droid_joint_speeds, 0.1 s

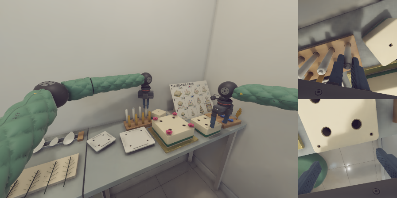R joints 112 59 -108 106 -79 88 -165, 752 -368 99, 0 0 -100, 48 -88 0, 108. L joints 103 27 -97 79 101 -91 50, 910 85 123, 0 0 -100, -2 -100 0, 15. Torso joints 467. Base. Head 4 20. Camera 157 5 467, 93 7 -35, 8 -100 0

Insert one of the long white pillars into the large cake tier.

[0.00, 0.00, 0.00, 0.00, 0.00, 0.00, 0.00, 0.02, 0.15, -0.04, 0.14, -0.08, 0.09, -0.24, 0.00, 0.90, 0.001, 0.000, 0.000, 0.00, 0.00, 0.00]
